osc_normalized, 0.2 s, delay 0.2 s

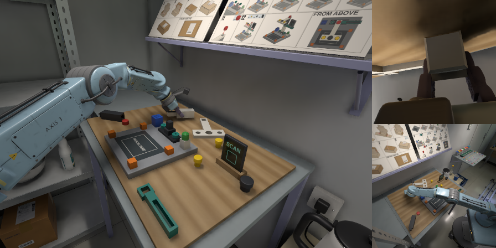R 822 -162 43, 28 -57 -77, 91 42 2, 33. Camera 43 -358 392, 87 19 -44, 24 -97 5

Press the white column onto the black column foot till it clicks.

[-0.123, 0.006, 0.135, 0.285, -0.162, -0.112, 0.34]
